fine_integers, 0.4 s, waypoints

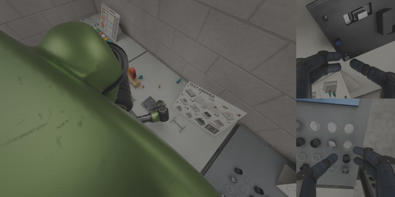R 250 -690 179, 0 0 -100, -99 -17 0, 30, tips 0 -24 146, 12 23 146, -12 23 146. L 360 196 65, 27 6 -96, 45 87 19, 14, tips 0 16 129, 12 -15 131, -12 -14 131. Base. Camera 72 44 889, 29 33 -90, 75 -66 0
24963,-68994,17897,24001,-20254,-72,2973,0,-2407,14572,1152,2276,14641,-1151,2276,14641,36009,19594,6464,7154,27988,1899,1351,0,1581,12947,1152,-1511,13079,-1151,-1449,13057,0,0,0

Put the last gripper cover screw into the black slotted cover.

24979,-68980,17899,24001,-20255,-67,3046,0,-2429,14577,1151,2341,14686,-1151,2341,14686,35954,21406,9108,6056,28428,2017,1506,0,1681,12947,1151,-1528,13073,-1152,-1482,13073,-5,1,-2
